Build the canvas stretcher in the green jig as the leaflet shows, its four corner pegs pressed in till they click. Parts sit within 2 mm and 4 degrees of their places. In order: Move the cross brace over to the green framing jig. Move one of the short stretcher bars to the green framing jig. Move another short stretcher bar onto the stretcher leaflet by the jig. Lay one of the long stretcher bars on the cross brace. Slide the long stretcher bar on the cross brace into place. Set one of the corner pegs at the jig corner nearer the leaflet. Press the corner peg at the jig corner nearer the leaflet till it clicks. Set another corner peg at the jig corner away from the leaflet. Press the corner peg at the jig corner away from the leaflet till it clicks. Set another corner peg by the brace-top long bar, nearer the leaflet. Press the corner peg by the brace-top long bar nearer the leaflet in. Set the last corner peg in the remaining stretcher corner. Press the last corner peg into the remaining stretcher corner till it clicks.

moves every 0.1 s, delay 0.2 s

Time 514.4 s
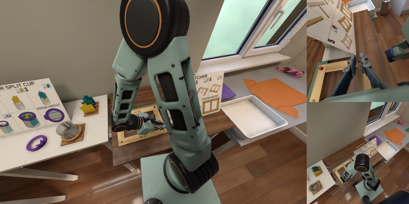C550 R518641318568567528537501407014e506513300

hold
hold
R498507507
R496513513
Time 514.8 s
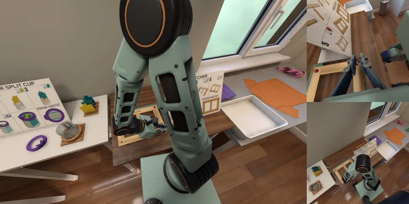C550 R520640315568568527537501407014e507513299

R496513510
R497510504
R499508501
R500507501
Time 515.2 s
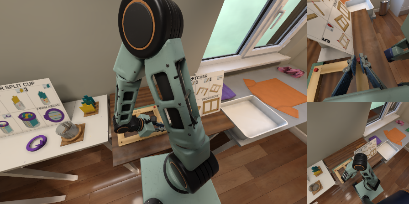C551 R519645318569567527536500407014e504516304

R501504500
R501502500
R501505500
R501509500
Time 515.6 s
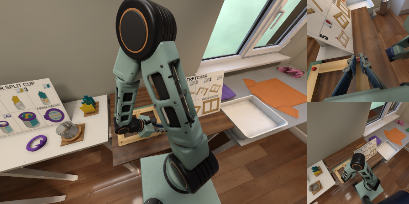C550 R519647319569568527536500407014e502519306

R501508500
hold
hold
R501501501
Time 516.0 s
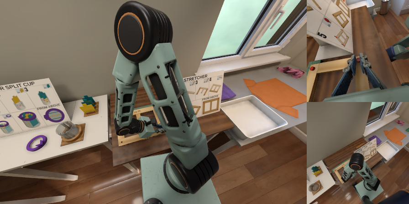C550 R519649319569567528537501407014e501520308

R500500501
R499499500
R498499500
R498499500
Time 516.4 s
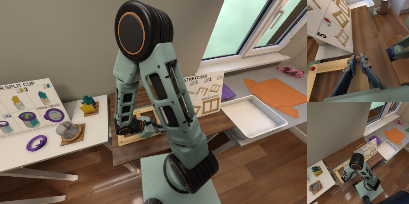C550 R519649319568568527537501407014e501520307

R499500500500500500510
hold
hold
hold
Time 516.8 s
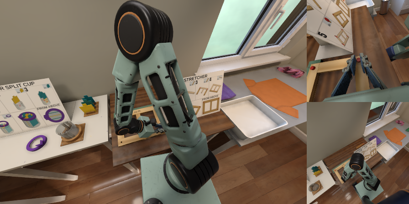C550 R518649319569568527537500407021e501520307

R500499500
R500495500
R500491500
R500493500
hold
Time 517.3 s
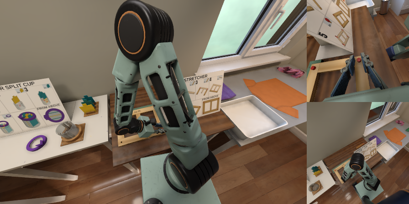C550 R518648319568568527537501407024e501519306

hold
R500500500500500500476
hold
hold
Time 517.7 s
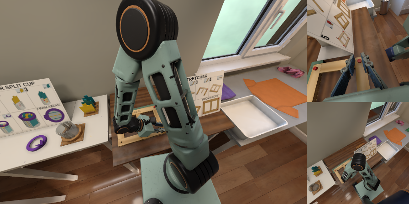C550 R518646319568568527537501407024e503518305

hold
R500501500
R500507500
R500512500
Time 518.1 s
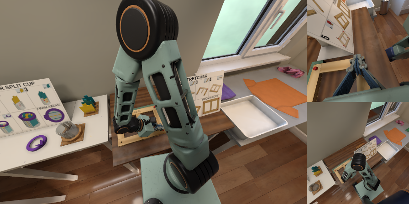C550 R518646319568568527537501407000e503518305

R500514500
R500516500
R500513500
hold
